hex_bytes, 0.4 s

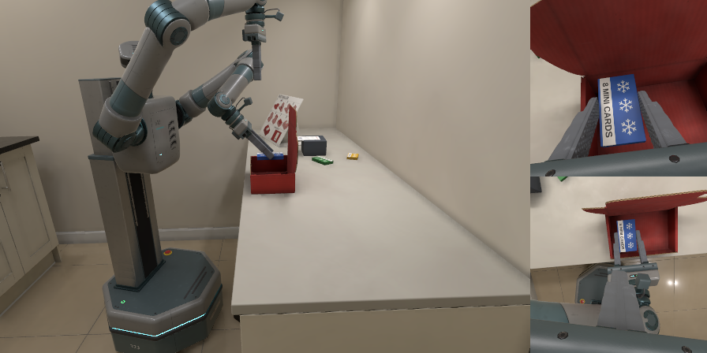R -28 37 1172, 2 100 -1, -21 0 -98, 0. L 12 315 1141, 69 72 3, 4 0 -100, 57. Base. Camera 1274, -1 34 94, 100 2 0

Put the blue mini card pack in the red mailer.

805802803800800800FFB67F832A7580080080094A800800800
